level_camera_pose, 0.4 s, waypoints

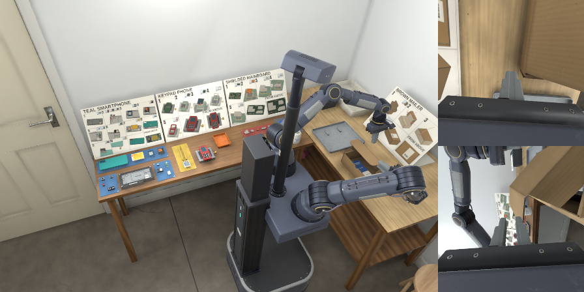R 785 1211 1095, -32 15 94, 6 99 -14, 16. L 870 1306 1363, 6 98 -17, -94 0 -34, 0. Base. Camera 1423, -1 70 71, 100 1 0
R696803524468515594506599486016 L718827591506598483406500466000 B500500500

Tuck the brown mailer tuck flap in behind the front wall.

R690795538484553583539581456016 L723835575506598483406500466000
